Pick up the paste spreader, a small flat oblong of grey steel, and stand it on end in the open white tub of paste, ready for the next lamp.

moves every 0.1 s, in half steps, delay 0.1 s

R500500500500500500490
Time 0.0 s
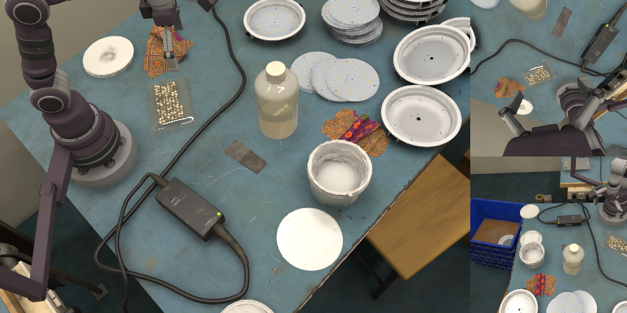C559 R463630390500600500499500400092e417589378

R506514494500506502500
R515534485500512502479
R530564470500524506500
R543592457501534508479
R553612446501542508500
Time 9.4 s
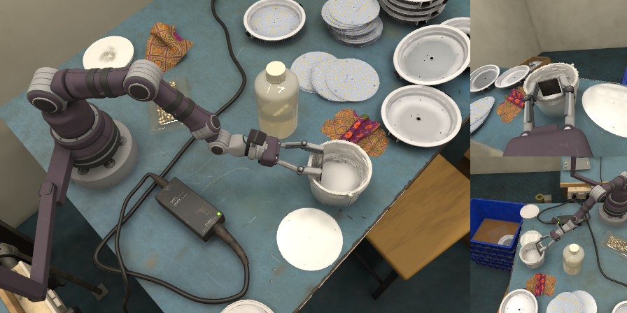C559 R524673351597516481481500402046e450628370

hold
R498498500500500500506
R492492503
R480482503500500500509
R460468507
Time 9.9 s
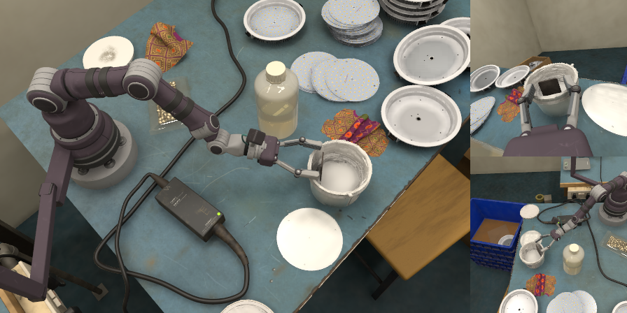C559 R522672352597516481481501402057e449626371

R443454510
R433444513
R431440513
R441450510
R456464507
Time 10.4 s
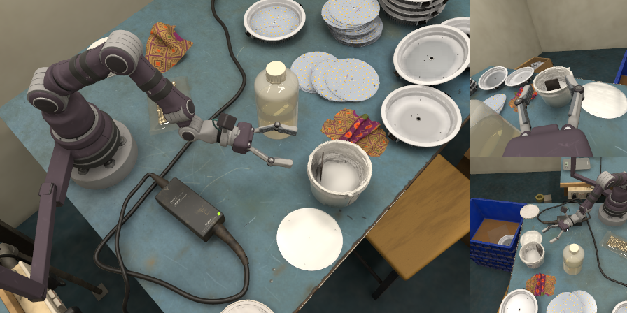C559 R509660354597516481481501402060e444610373

R476480504
R490490503
hold
hold
hold
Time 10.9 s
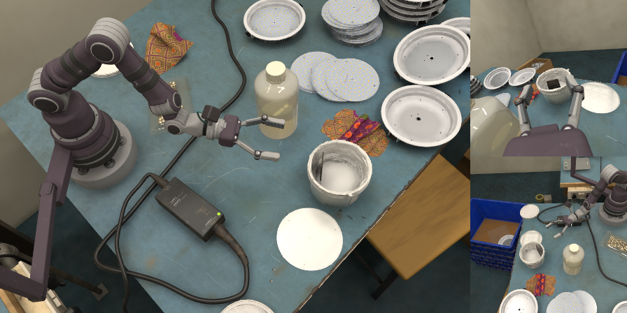C559 R506658355597516481481501402060e442607373

hold
hold
hold
hold
hold
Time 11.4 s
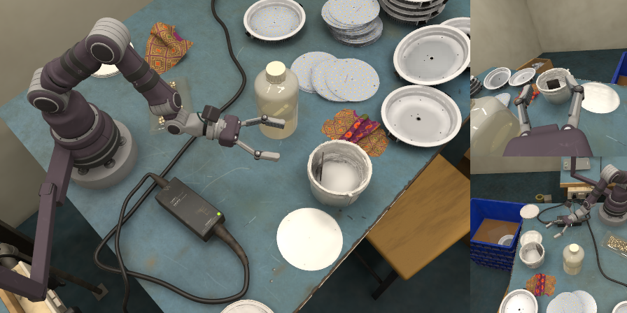C559 R506658355597516481481501402060e442607373

hold
hold
hold
hold
hold
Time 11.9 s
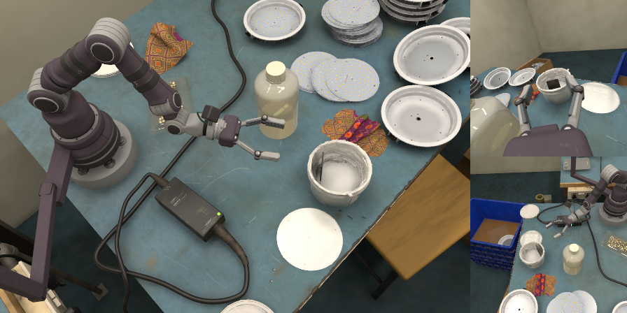C559 R506658355597516481481501402060e442607373

hold
hold
hold
hold
hold
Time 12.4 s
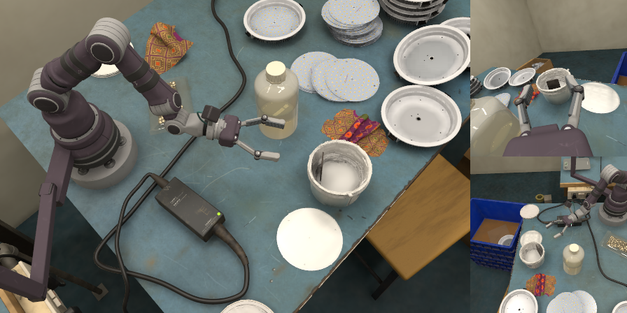C559 R506658355597516481481501402060e442607373

done
